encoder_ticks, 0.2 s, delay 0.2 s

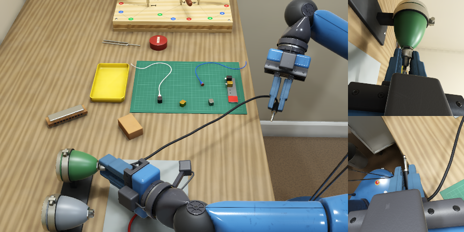R joints 17 -25 139 51 -101 -67, 327 -114 81, 30 70 -64, 92 -40 0, 11. L joints -3 17 73 79 -41 0, 702 44 72, 73 -67 -13, -2 -20 98, 18. Torso joints 609. Base. Camera 593 555 709, -3 -71 -70, -100 4 0
2246,1768,3629,2627,898,1280,11,2017,2243,2878,2944,1586,2043,18,609,0,0,2048

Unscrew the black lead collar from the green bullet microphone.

2245,1768,3630,2626,899,1281,0,2014,2244,2880,2927,1584,2053,33,609,0,0,2048
